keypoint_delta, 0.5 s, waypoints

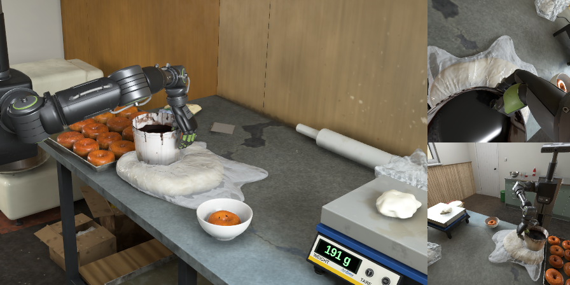R -89 738 1739, -43 88 20, 83 47 -30, 21, tips 16 32 113, 25 68 113, 7 70 115, -11 69 111, -28 72 99. Camera 859, 1 39 92, 100 -3 0

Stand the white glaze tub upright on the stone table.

R500500501508505496495497500t500500501i500492499m500494500r500495500l500497500
